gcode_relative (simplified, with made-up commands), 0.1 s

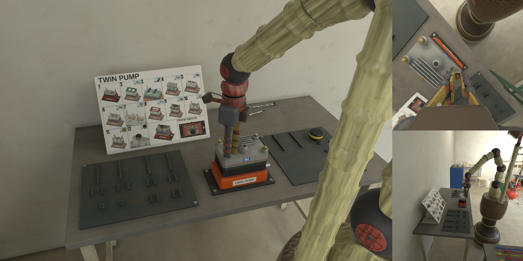R 440 202 972, 1 0 -100, -83 56 -1, 12. Base. Camera -275 417 1582, 80 -12 -59, -15 -99 0

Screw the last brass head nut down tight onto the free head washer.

G91 G1 X0.4 Y0.1 Z-0.1 A0.0 B0.0 C0.0 S27.2
